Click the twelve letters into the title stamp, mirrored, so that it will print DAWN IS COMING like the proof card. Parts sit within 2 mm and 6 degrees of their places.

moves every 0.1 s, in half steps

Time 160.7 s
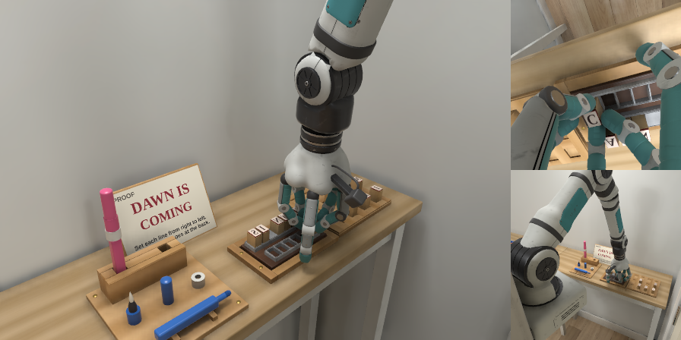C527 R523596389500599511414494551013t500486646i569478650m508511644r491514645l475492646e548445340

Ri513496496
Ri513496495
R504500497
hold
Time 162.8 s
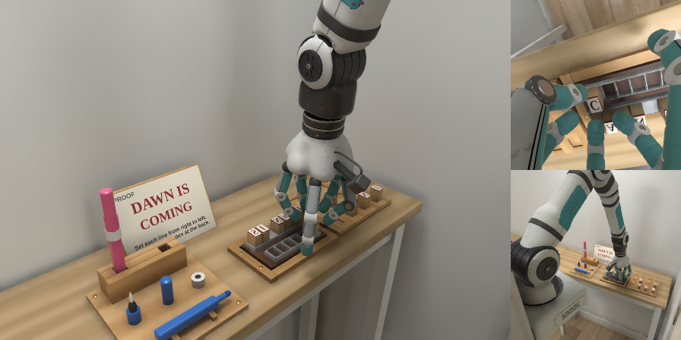C527 R524590389499599510414494551031t500474647i578474647m516521647r489515647l475492647e550441337

R554464539i491503499
R556482540i491503500
R545494532500498502500i490503500
R538498527i490504500
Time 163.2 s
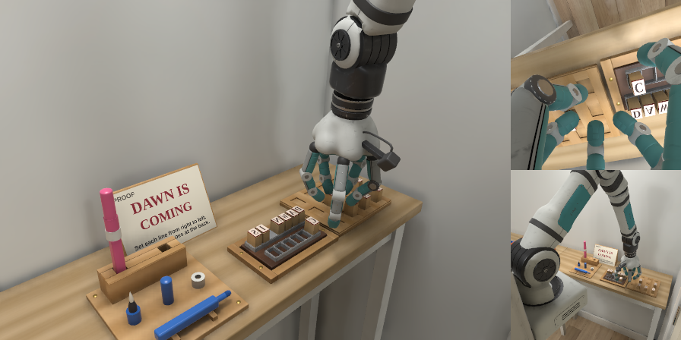C527 R534586397497599510413492550032t500473646i566478647m516521647r489515647l475492647e557439339

R538498527i489504500
R538502525500500502500i489504500
R536508523500498502500i489503500
R529514522i489503500
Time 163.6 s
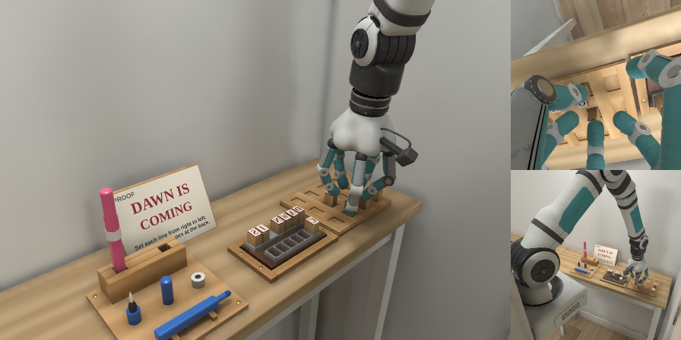C527 R542588403496599510413492549032t500474646i553483647m516521647r489515647l475492647e562440343

R523518517502500502500i489503500
R515518508i489504500
R508516503i489504500
R502508500500498500500i489504500
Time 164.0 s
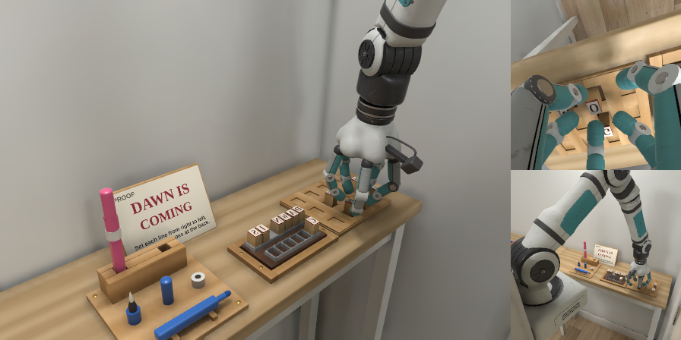C527 R545592405495599511413491549032t500474646i540487647m516521647r489515647l475492647e564443346

Ri489504500
Ri489504500
Ri495502500m499499500r498504500
R500500500t500501500i499500500r502498500l502501500
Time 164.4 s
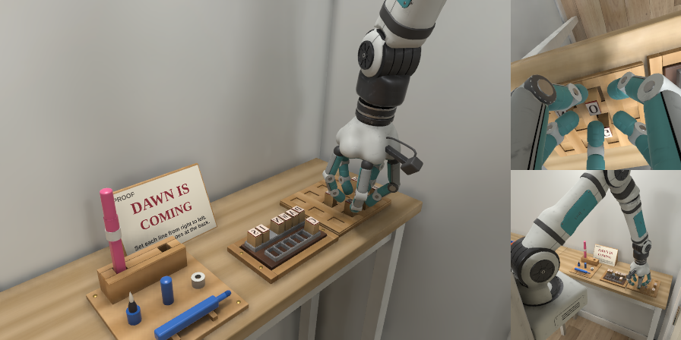C527 R544592405495599511413491548032t500474646i530491647m515521647r488516647l475492647e563443346

R497506505t500505500i498500500m497496500r503496500l505502500
R491514509500502502500t500508500i494502500m495494500l508503500
R493520507t500510500i491503500m494492500r503496500l510503500
R498522502t500505501i489503500m497496500l506502500
